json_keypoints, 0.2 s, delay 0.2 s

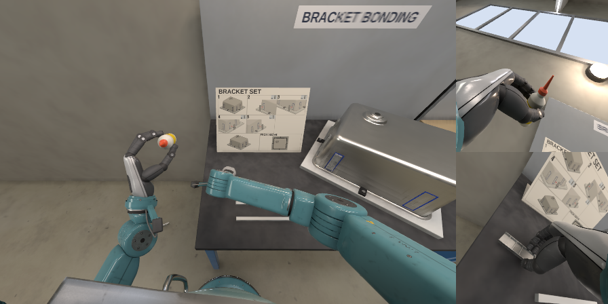R 478 49 800, 0 0 -100, 98 -22 0, 21, tips 15 28 124, 21 64 125, 4 65 125. L 406 193 1110, 86 -48 18, -27 -72 -64, 30, tips 15 -22 125, 21 -67 125, 4 -68 125. Base. Head 6 48. Camera 136 8 1392, 66 7 -74, 10 -99 0
{"right": {"points": [477.8, 48.5, 919.9, 458.0, 53.1, 799.8, 498.3, 44.1, 800.0], "thumb": [15.2, 27.9, 124.0], "index": [20.6, 63.8, 125.3], "middle": [4.1, 64.6, 124.8]}, "left": {"points": [303.3, 251.0, 1088.3, 399.7, 175.5, 1093.9, 413.0, 211.3, 1126.0], "thumb": [14.9, -22.3, 124.6], "index": [20.9, -66.6, 124.8], "middle": [4.2, -67.9, 125.3]}, "base": [0.0, 0.0, 0.000], "head": [0.105, 0.839]}

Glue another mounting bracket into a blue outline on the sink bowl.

{"right": {"points": [484.9, 28.2, 968.5, 464.6, 47.8, 851.2, 490.5, 43.3, 848.9], "thumb": [16.3, 41.2, 120.4], "index": [20.3, 55.1, 122.7], "middle": [4.3, 61.3, 123.5]}, "left": {"points": [303.3, 251.0, 1088.4, 401.6, 180.8, 1098.8, 411.0, 205.9, 1121.4], "thumb": [14.8, -31.5, 122.4], "index": [21.3, -61.6, 124.2], "middle": [4.3, -65.4, 124.6]}}
